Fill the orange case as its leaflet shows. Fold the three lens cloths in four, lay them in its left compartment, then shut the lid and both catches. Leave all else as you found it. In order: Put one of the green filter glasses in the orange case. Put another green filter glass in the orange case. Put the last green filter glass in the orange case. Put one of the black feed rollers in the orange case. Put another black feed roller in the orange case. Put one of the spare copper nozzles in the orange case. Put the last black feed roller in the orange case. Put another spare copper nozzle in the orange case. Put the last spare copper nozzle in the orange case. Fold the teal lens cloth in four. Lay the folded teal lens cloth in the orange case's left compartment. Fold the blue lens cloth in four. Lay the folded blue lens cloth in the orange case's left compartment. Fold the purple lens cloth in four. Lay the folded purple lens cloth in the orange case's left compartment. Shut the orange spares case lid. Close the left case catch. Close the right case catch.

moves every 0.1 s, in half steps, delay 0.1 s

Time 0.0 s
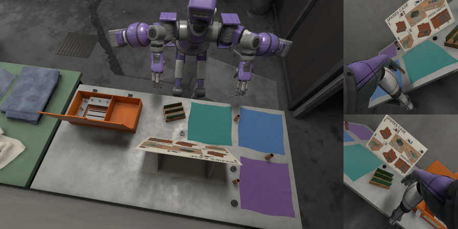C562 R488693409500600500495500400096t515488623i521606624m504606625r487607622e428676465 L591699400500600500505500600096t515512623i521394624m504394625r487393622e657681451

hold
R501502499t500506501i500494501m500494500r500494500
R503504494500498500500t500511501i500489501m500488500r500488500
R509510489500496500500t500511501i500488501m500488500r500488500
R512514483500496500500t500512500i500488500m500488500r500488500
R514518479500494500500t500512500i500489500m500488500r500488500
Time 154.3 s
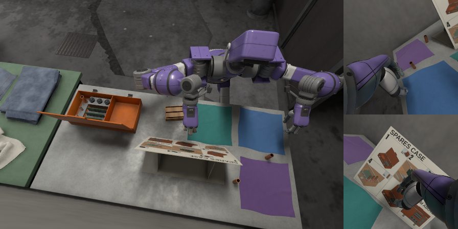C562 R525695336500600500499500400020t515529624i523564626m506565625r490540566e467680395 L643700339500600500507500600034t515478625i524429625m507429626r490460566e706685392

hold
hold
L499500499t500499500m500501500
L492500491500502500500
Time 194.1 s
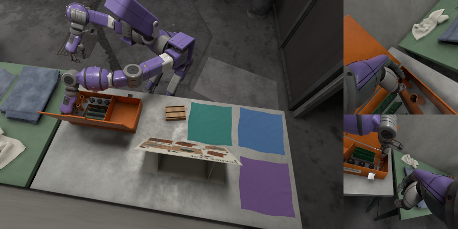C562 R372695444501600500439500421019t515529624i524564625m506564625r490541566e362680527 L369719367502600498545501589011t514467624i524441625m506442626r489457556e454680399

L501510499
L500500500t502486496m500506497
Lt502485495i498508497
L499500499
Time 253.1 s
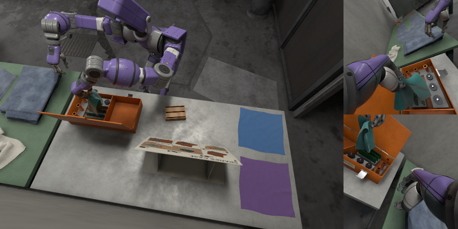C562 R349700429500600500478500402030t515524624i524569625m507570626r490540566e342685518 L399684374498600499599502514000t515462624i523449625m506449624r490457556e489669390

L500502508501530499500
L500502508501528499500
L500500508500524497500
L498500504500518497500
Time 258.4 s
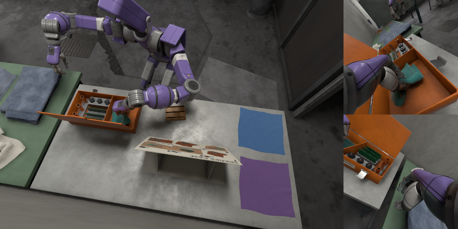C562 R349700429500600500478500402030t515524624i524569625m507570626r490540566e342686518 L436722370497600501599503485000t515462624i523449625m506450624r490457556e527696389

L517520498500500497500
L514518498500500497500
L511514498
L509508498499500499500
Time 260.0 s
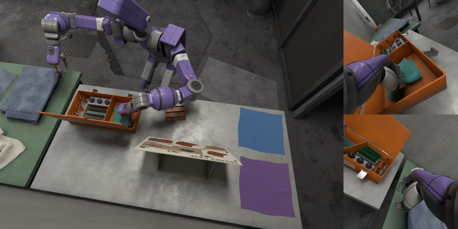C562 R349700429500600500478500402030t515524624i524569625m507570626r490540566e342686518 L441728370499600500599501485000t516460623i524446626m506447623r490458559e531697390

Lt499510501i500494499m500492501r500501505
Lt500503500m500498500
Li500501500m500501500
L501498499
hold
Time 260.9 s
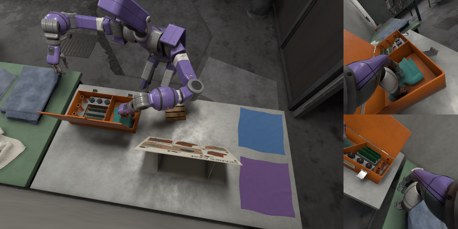C562 R349700429500600500478500402030t515524624i524569625m507570626r490540566e342686518 L442727369499600500599501485022t515472624i524435625m506435625r490460566e532697390

hold
L503498500
hold
hold
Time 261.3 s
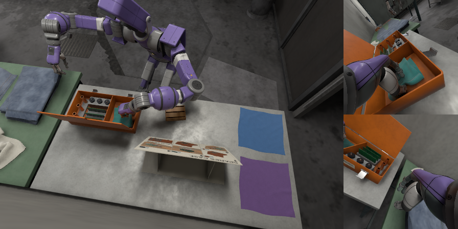C562 R349700429500600500478500402030t515524624i524569625m507570626r490540566e342686518 L443727370499600500599501485022t515472624i524435625m506435625r490460566e532697390

hold
L509478498
L514458495
L513446496
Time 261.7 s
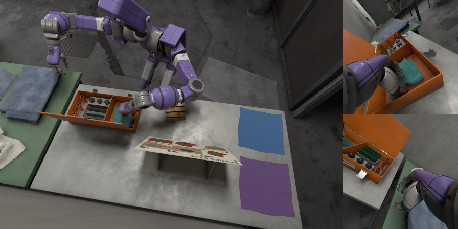C562 R349700429500600500478500402030t515524624i524569625m507570626r490540566e342686518 L443725369499600500599501485022t515472624i524435625m506435625r490460566e532697391

L507446499e494474497
L503444500e490468495
L500450500
L500466500
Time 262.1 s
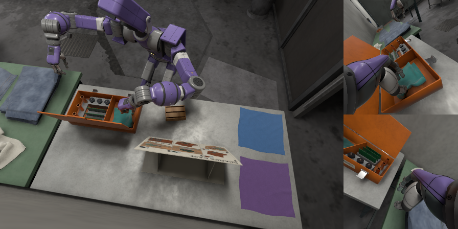C562 R349700429500600500478500402030t515524624i524569625m507570626r490540566e342686518 L445714369499600500599501485022t515472624i524435625m506435625r490460566e532691390

hold
hold
hold
hold
L490506504t500496500i500503500m500505500
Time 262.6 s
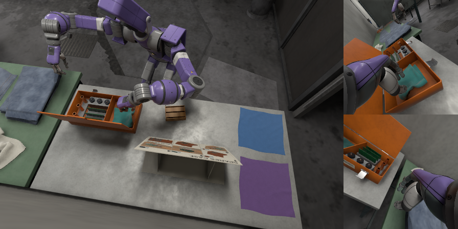C562 R349700429500600500478500402030t515524624i524569625m507570626r490540566e342686518 L445710369499600500599501485022t515472624i524435625m506435625r490460566e531690390

L480512508
L468520513t500496500i500504500m500505500
L458524517t500497500i500504500m500504500
L457530518t500497500
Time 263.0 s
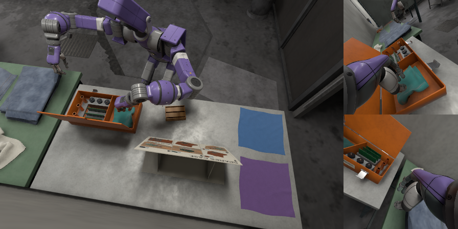C562 R349700429500600500478500402030t515524624i524569625m507570626r490540566e342686518 L440713371499600500599501485014t515468624i524438625m506440625r490460566e529691389

L458536517i499500500m500502499
L463540513t501490497i499504499m500505498r500500498
L467542511t500499500i499500500m500501500r500499500
L476548509t500494498i500503499m500503499r500500499
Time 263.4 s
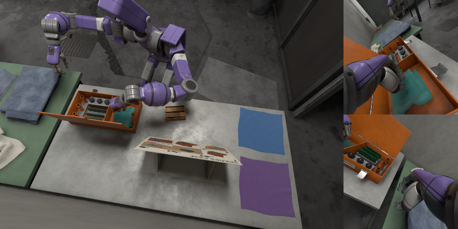C562 R349700429500600500478500402030t515524624i524569625m507570626r490540566e342686518 L432720374500600500599500485004t516461623i523442625m506444624r490460565e523694388

L484550506t499504502i501499501m500497501r500500501e494514500
L493542504t500499500i501500500m499500500
L499528501t500495498i500502499m500502499r500500498
L500516500t500502501i500500501m500498501r500500501
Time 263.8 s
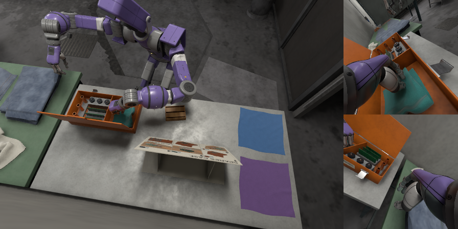C562 R349700429500600500478500402030t515524624i524569625m507570626r490540566e342686518 L429729375499600500599501485005t515462624i524441625m506443625r490460566e522697388

Li500499501r500500501
Li500499501m500497501
hold
Lt500501500
hold
L501500499
L501502499
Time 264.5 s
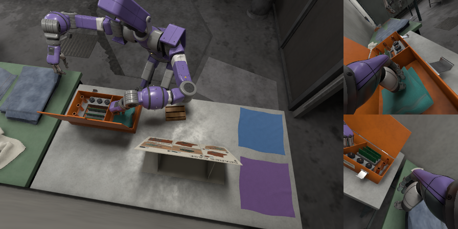C562 R349700429500600500478500402030t515524624i524569625m507570626r490540566e342686518 L429731375499600500599501485008t515465625i524442625m506442625r490460566e522698388

hold
L500504500
L500504500
L500504500
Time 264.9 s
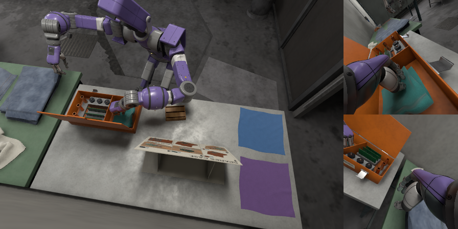C562 R349700429500600500478500402030t515524624i524569625m507570626r490540566e342686518 L429731375499600500599501485008t515465625i524442625m506442625r490460566e522698388

L500504500
hold
L500504500
hold
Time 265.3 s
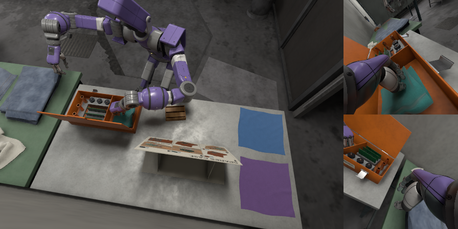C562 R349700429500600500478500402030t515524624i524569625m507570626r490540566e342686518 L429732375499600500599501485008t515465625i524442625m506442625r490460566e522699388

hold
L500500500
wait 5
L501500501500502500500
L503500503
L501500504500504500500
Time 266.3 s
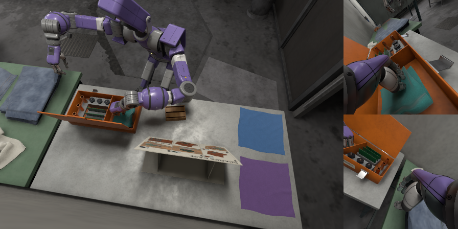C562 R349700429500600500478500402030t515524624i524569625m507570626r490540566e342686518 L429732375499600500599501485008t515465625i524442625m506442625r490460566e522699388

L501500507500506500500
L501500507500508500500
L501500507500510500500
L501500507501510499500
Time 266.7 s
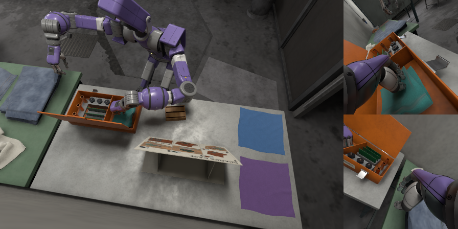C562 R349700429500600500478500402030t515524624i524569625m507570626r490540566e342686518 L429732376499600500598501480008t515465625i524442625m506442625r490460566e522699388

L502500509501510499500
L502500509499508499500
L502500509499510499500
L501500507500508500500
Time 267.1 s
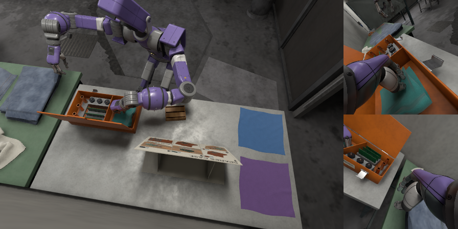C562 R349700429500600500478500402030t515524624i524569625m507570626r490540566e342686518 L430732378500600500596500473008t515465625i524442625m506442625r490460566e522699388

L501500507500506500500
L501500507500506500500
hold
L500500500500502500500
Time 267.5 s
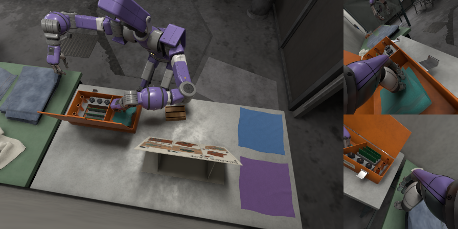C562 R349700429500600500478500402030t515524624i524569625m507570626r490540566e342686518 L430732380500600500595500468008t515465625i524442625m506442625r490460566e521700388

hold
hold
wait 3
L500498503
L501498504
